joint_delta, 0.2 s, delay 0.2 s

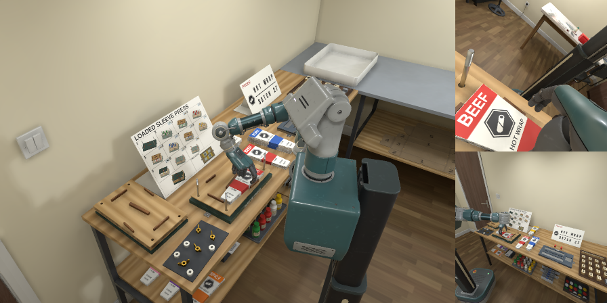R joints 57 80 -75 103 -74 102 44, 316 -373 94, 0 0 -100, -93 36 0, 77, tips 15 1 124, 24 94 126, 6 92 125, -10 42 57, -22 41 51. Torso joints 715. Base. Camera 107 688 1062, 20 -76 -61, -97 -25 0

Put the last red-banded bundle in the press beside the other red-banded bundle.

R512660531546585518506517t500491500i500507500m500510500r500499506l501497508 B500500500
